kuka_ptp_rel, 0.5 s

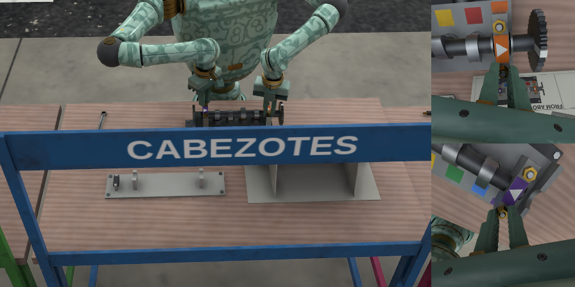R joints 92 53 -86 128 -128 113 12, 370 -203 143, -3 0 -100, 44 -90 -1, 14. L joints 108 5 -108 79 -102 91 9, 491 -18 143, 0 0 -100, 58 82 0, 12. Torso joints 331. Base. Camera 1720 -679 1359, -66 25 -70, 35 94 1

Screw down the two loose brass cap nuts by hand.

R: PTP_REL {A1 -8.70, A2 -0.34, A3 9.74, A4 0.45, A5 -6.98, A6 7.61, A7 58.18}
R: GRIP(8.7)
L: PTP_REL {A1 1.70, A2 -0.78, A3 -2.46, A4 -0.12, A5 3.41, A6 -2.32, A7 -62.32}
L: GRIP(9.2)
